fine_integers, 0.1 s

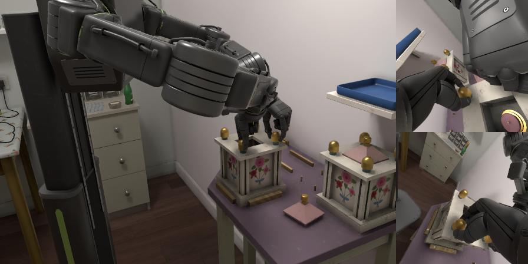R 397 -40 176, 1 -2 -100, -18 98 -2, 9, tips 12 24 104, 13 56 105, 6 37 61, -8 34 54, -18 33 49. L 487 9 175, -1 1 -100, -73 68 1, 8, tips 13 -25 104, 13 -56 105, 6 -36 59, -8 -33 53, -18 -33 48. Base. Camera 352 -877 555, -8 92 -37, 100 6 -6
39686,-4006,17572,-2873,31246,-281,950,1202,2413,10408,1268,5589,10505,569,3657,6055,-812,3389,5386,-1795,3271,4857,48689,858,17501,12525,-28790,-215,845,1321,-2513,10378,1324,-5623,10469,569,-3613,5860,-802,-3346,5262,-1796,-3306,4766,0,0,0

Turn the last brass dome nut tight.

39452,-3853,17720,5991,30835,-106,0,1461,4266,9747,1576,3863,9936,569,3657,5755,-815,3341,5234,-1695,3271,4657,48752,966,17641,3971,-31174,-213,0,1474,-4612,9696,1508,-4004,9898,569,-3613,5560,-835,-3382,5126,-1696,-3406,4566,8,5,1
